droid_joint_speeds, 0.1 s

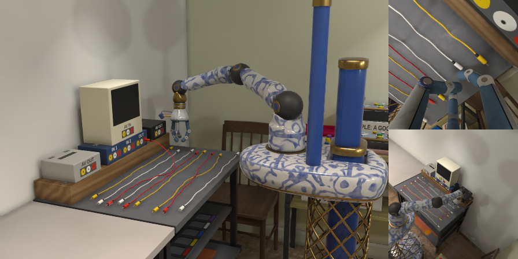R joints -134 -71 -126 58 -43 75 78, 614 -199 67, -4 17 -99, 15 -97 -17, 13, tips 0 9 126, 15 8 147, -15 9 147. Torso joints 543. Base. Camera -211 1549 608, 38 -89 -25, -92 -39 -2

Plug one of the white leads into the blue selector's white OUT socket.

[0.00, 0.00, 0.00, 0.00, 0.00, 0.00, 0.00, 0.86, 0.000, 0.032, -0.031, 0.000, 0.000, 0.000, 0.000, 0.000, 0.000, 0.000, 0.000, 0.000, 0.00]
